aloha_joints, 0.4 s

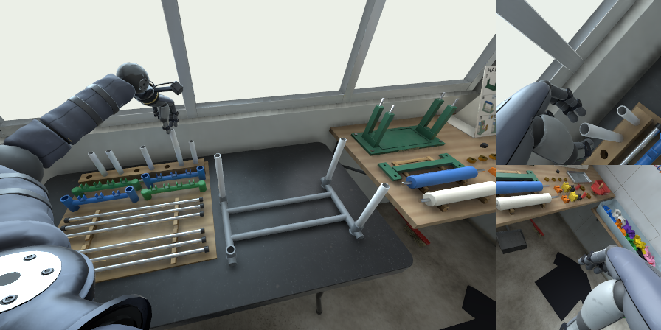R joints 98 97 -67 130 -103 96 -124, 381 -440 343, 0 0 -100, 88 -48 0, 96, tips 15 -12 123, 21 106 124, 4 106 125, -13 107 122, -28 104 102. L joints 60 73 -47 83 63 -73 28, 569 550 221, -6 0 -100, -93 -37 5, 32, tips 15 -23 124, 23 -71 125, 6 -70 126, -10 -40 66, -21 -39 60. Torso joints 640. Base. Head 26 43. Camera 125 36 617, 66 32 -68, 43 -90 0
[1.053, 1.270, -0.829, 1.443, 1.102, -1.271, 0.487, 0.34, 0.015, -0.023, 0.124, 0.023, -0.071, 0.125, 0.006, -0.070, 0.126, -0.010, -0.040, 0.066, -0.021, -0.039, 0.060, 1.719, 1.694, -1.173, 2.261, -1.797, 1.673, -2.156, 1.00, 0.015, -0.012, 0.123, 0.021, 0.106, 0.124, 0.004, 0.106, 0.125, -0.013, 0.107, 0.122, -0.028, 0.104, 0.102, 0.640, 0.000, 0.000, 0.000, 0.449, 0.751]

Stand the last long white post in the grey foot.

[0.924, 1.269, -0.857, 1.437, 1.075, -1.120, 0.535, 0.26, 0.015, -0.026, 0.123, 0.024, -0.069, 0.125, 0.006, -0.067, 0.124, -0.010, -0.041, 0.066, -0.021, -0.039, 0.058, 1.718, 1.694, -1.173, 2.261, -1.797, 1.672, -2.156, 1.00, 0.015, -0.012, 0.123, 0.021, 0.106, 0.124, 0.004, 0.106, 0.125, -0.013, 0.107, 0.122, -0.028, 0.104, 0.102, 0.640, 0.000, 0.000, 0.000, 0.449, 0.751]
